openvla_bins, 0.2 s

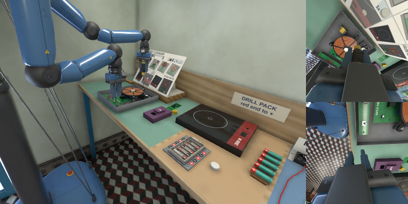R -201 -40 807, -7 90 43, 65 -29 70, 24. L -67 -227 1048, -7 90 43, 97 16 -18, 30. Base. Camera 1295, 7 -90 -43

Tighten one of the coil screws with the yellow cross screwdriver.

128 128 128 128 128 128 65 128 128 128 134 50 91 1 128 128 128
